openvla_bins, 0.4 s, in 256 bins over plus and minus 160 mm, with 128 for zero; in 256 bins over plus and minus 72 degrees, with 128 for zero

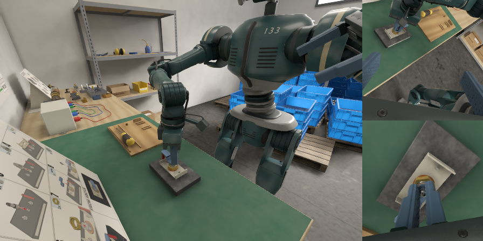R -20 121 514, 1 90 44, -8 44 -90, 10. L 270 -122 335, -73 36 59, 21 -70 69, 110. Base. Camera 388, -3 -91 -42

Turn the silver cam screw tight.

125 130 125 129 201 163 1 128 128 128 128 128 128 255 128 128 128
